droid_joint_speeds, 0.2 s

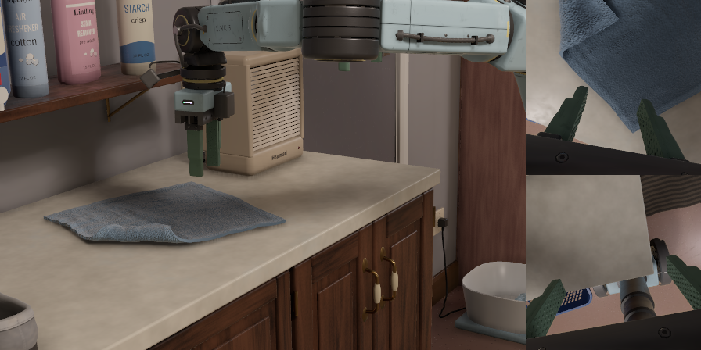R joints 103 9 -86 86 -77 97 -102, 421 22 1056, 0 0 -100, 0 -100 0, 110. L joints 112 70 -116 92 96 -83 37, 446 461 952, 3 2 -100, 28 -96 -1, 55. Torso joints 247. Camera -421 1465 1294, 58 -77 -27, -80 -59 -4

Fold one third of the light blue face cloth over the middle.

[0.00, 0.00, 0.00, 0.00, 0.00, 0.00, 0.01, 0.00, -0.42, -0.35, 0.01, -0.85, 0.10, 0.37, -0.07, 0.62, -0.001]
